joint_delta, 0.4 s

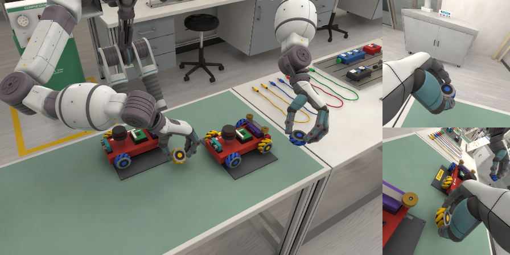R joints 75 43 -54 97 85 -69 -47, 716 -131 58, 9 -1 -100, 9 100 0, 45, tips 21 24 153, 35 91 155, 9 88 154. L joints 127 45 -126 90 35 -19 133, 919 197 155, 28 -64 -72, -92 -40 0, 42, tips 23 -26 153, 34 -85 154, 8 -93 155. Torso joints 453. Base. Camera 1369 -455 780, -67 38 -64, 50 86 -1

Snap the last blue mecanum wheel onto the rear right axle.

R560413487264700255515485t506546484i496472492m499479492 L642448385580816510110485t502455484i497521493m500528489 B500500500
